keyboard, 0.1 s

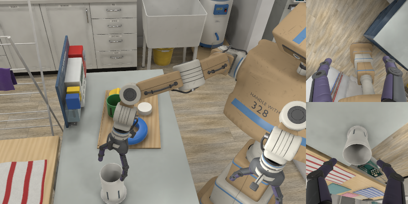R -122 852 566, -23 94 -25, 74 0 -67, 102, tips 0 -60 146, 0 59 147. L 333 741 415, 0 100 0, -74 0 67, 126, tips 0 75 146, 0 -74 147. Base. Camera 1911, 2 68 74, 100 -4 0

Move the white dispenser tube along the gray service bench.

R> f13 s1
